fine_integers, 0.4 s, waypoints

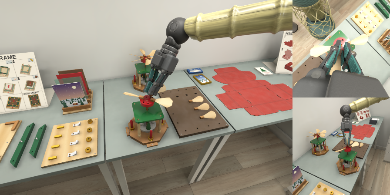R 573 70 229, -44 33 -83, 61 80 0, 11. Camera 133 14 574, 74 13 -66, 17 -99 0
57313,6973,22903,-8248,-24385,-2448,1137

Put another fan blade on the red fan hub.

57394,6948,21925,-8140,-24414,-2418,849
